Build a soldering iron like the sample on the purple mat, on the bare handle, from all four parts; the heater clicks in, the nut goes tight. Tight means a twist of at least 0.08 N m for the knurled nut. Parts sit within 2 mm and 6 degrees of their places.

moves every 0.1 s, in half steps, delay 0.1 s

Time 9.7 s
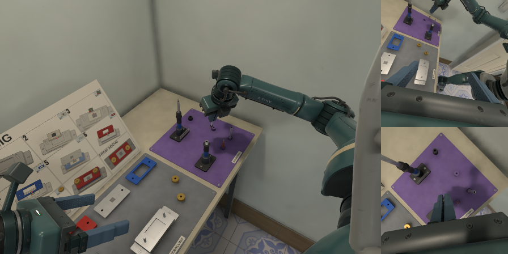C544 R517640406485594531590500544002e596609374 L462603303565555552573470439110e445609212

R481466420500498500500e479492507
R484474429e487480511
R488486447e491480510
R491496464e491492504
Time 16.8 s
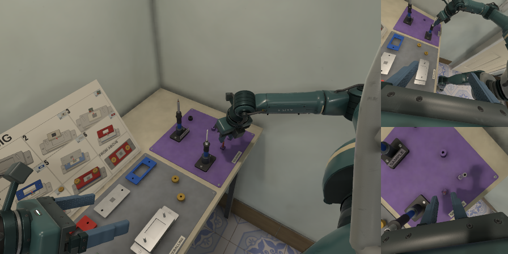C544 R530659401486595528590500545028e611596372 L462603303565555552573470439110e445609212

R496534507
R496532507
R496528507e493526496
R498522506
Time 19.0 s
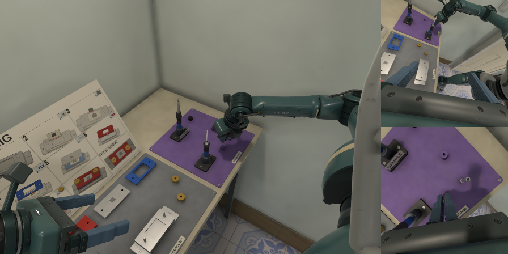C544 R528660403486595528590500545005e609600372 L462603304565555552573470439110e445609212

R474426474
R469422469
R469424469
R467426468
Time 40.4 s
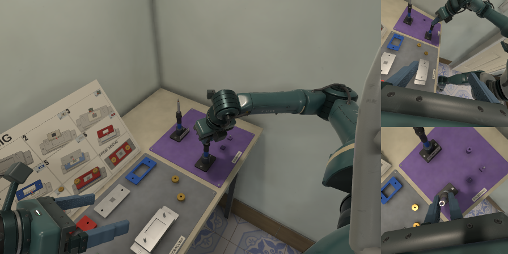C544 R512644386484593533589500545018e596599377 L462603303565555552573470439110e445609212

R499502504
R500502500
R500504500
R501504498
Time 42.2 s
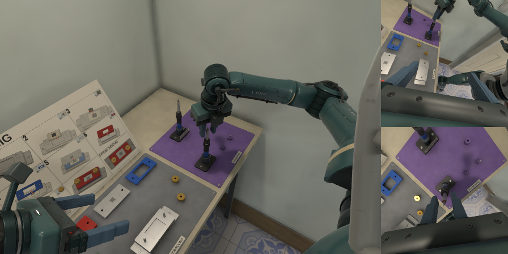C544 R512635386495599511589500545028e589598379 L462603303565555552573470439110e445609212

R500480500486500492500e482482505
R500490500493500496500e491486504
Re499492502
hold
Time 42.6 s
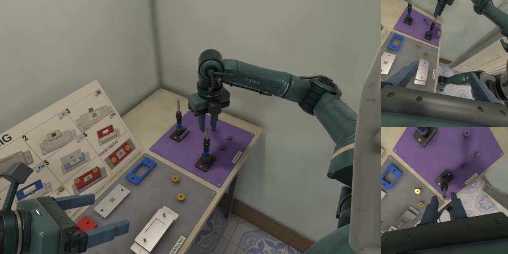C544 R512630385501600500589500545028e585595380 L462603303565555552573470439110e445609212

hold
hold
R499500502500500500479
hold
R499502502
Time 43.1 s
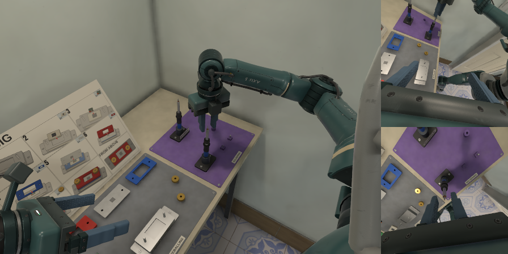C544 R512630386500600500589500545026e585595380 L462603303565555552573470439110e445609212

hold
R500506500
R500510500
R500512500
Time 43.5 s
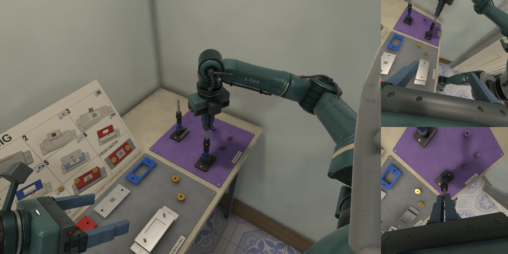C544 R512631386500600500589500545005e585595380 L462603303565555552573470439110e445609212

R500514500
R502520501
R502524501
R502528501
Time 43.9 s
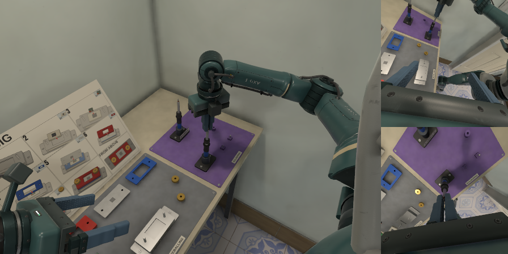C544 R512631386500600500589500545005e585595380 L463603303565555552573470439110e445609212

R502530501
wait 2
R502522501
R502514501
R500506500
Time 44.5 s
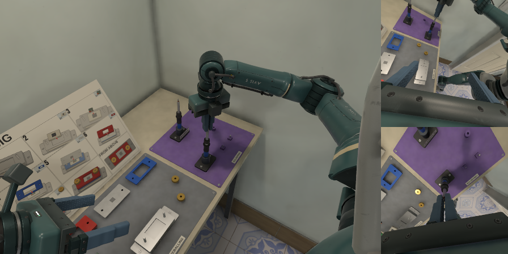C544 R512631386499600500589500545005e585595380 L463603303565555552573470439110e445609212

R500500500499500498521
hold
R500500500500500500500
hold
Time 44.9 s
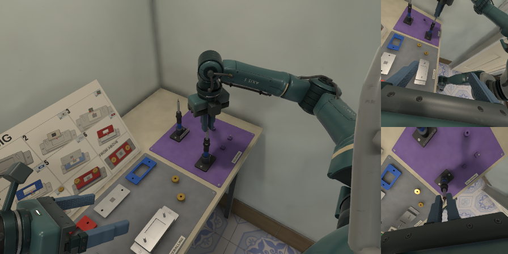C544 R512631386501600500589499545015e585595380 L462603303565555552573470439110e445609212

hold
hold
R500502500
R500520500
R500538500
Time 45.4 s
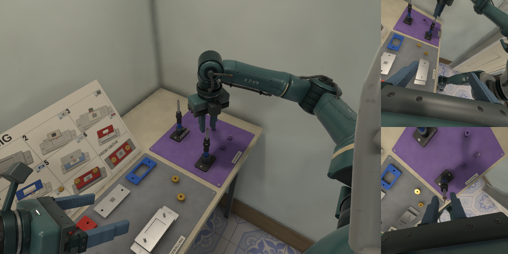C544 R512633386501600500589499545026e585595380 L462603303565555552573470439110e445609212

R500550500
R502550501
R502542501
R500532500
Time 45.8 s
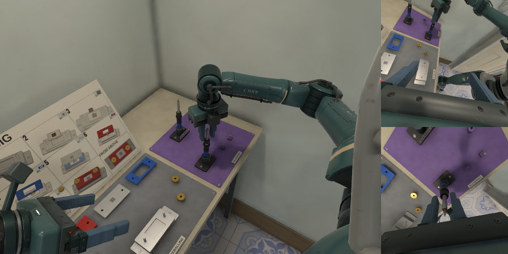C544 R512642386501600500589499545026e586597379 L462603303565555552573470439110e445609212

R500518500
R500506500
hold
hold
R500500500500500500474
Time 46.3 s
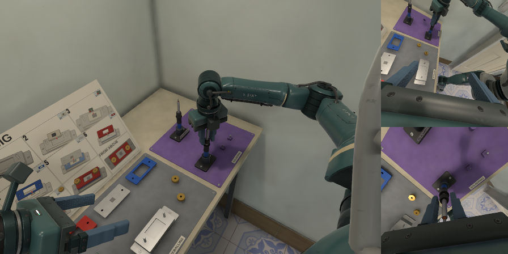C544 R512645386501600500589500545026e587599379 L462603303565555552573470439110e445609212

hold
hold
hold
R500500500500526500500
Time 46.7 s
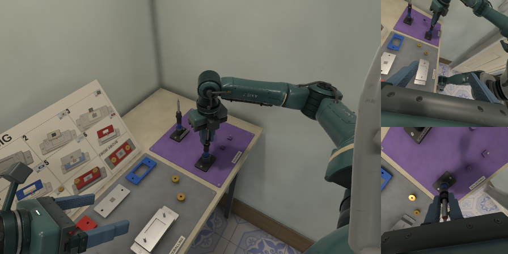C544 R512645386501600500589500545018e587599379 L462603303565555552573470439110e445609212

R500500500502570501500
R500500500502600501500
R500500500500608500500
R500500500500610500500
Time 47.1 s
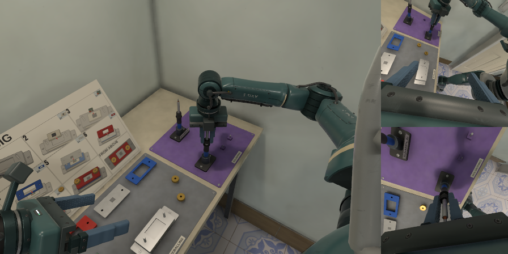C544 R512645386500600499600500493018e587599379 L462603304565555552573470439110e445609212

R500500500502612501500
R500500500502610501500
R499500502502610501500
R498500501502612501500
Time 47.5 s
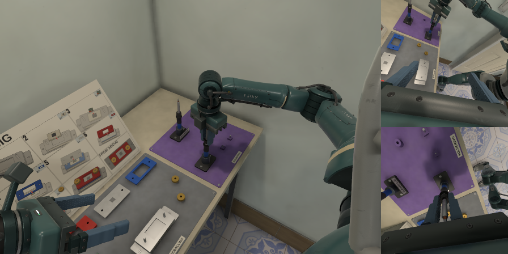C544 R512645386500600499561499421018e587601378 L462603303565555552573470439110e445609212

R498500501502612501500
R498500501502612501500
R498500501502612501500
R499500502502612501500
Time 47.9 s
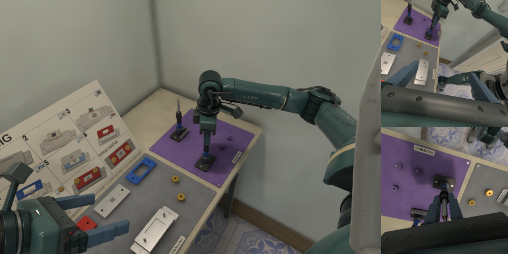C544 R512645386500600499483499402018e587602378 L463603303565555552573470439110e445609212

R499500502502610501500
R499500504502610499500
R499500504502612499500
R499500504502612499500
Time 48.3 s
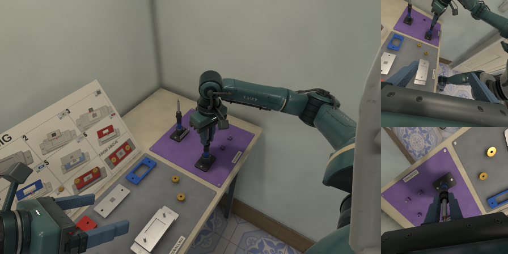C544 R512645385499600499416499446018e587604377 L462603303565555552573470439110e445609212

R499500504502612499500
R499500504502612499500
R499500504502612499500
R499500504502610499500e498500499
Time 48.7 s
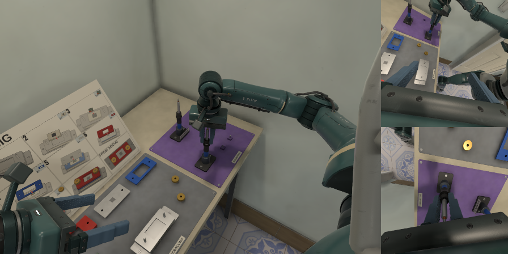C544 R512645385499600500404500527018e586606377 L462603303565555552573470439110e445609212

R501500504502610499500
R501500504502610499500
R501500502502612499500
R501500502502588499500
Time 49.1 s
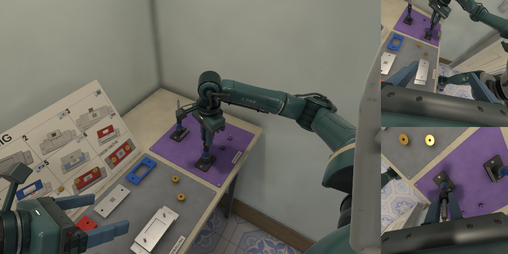C544 R512646386500600500455500589018e585607376 L462603303565555552573470439110e445609212

R501500502502542501500
hold
hold
R501500502502500499510
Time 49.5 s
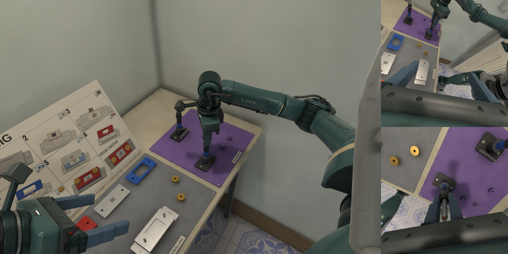C544 R512646386500600500482500598018e585608376 L462603303565555552573470439110e445609212

R501500502502500499508
hold
R500500500500498500500
R500500500500492500500
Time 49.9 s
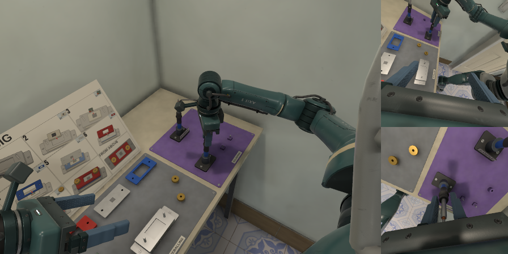C544 R512646386500600501483499598026e585608376 L462603304565555552573470439110e445609212

R500500500500454500500
R498500499500412500500
R498500499498394499500
R500500500498390499500
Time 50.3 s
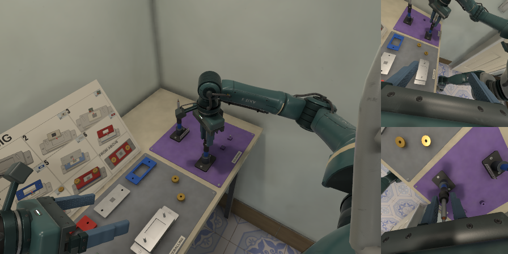C544 R512646386500600501442499582026e585607376 L462603303565555552573470439110e445609212

R502500501500388500500
R500500500500388500500
R500500500500388500500
R500500500498390499500
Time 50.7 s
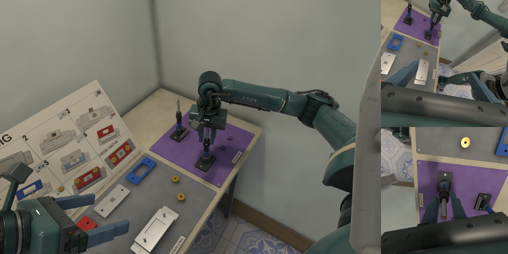C544 R512646386500600501401500512026e586605377 L462603303565555552573470439110e445609212

R501500498498388499500
R498500499500390500500
R500500500500390500500
R500500500500388500500
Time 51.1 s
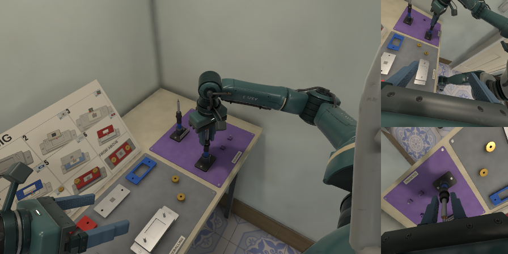C544 R512646386500600500424500435026e586603378 L462603303565555552573470439110e445609212

R500500500498388499500
R500500500498388499500
R500500500500390500500
R500500500500390500500
